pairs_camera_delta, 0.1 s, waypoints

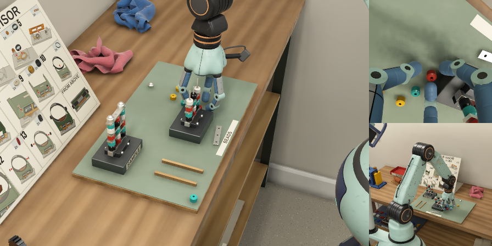R 42 -49 1321, -4 83 56, -31 52 -79, 27, tips 0 -21 146, 19 11 146, -19 11 147. Base. Camera 815, 4 -78 -62

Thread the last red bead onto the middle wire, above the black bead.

position x=+12 y=+0 z=+0 rotation rx=+0.6 ry=+0.3 rz=+0.2 grip=+1 thumb thumb_x=+0 thumb_y=+0 thumb_z=+0 index index_x=+0 index_y=+1 index_z=+0 middle middle_x=+0 middle_y=+0 middle_z=+0 | base forward=-1 left=+0 turn_left=+0.0
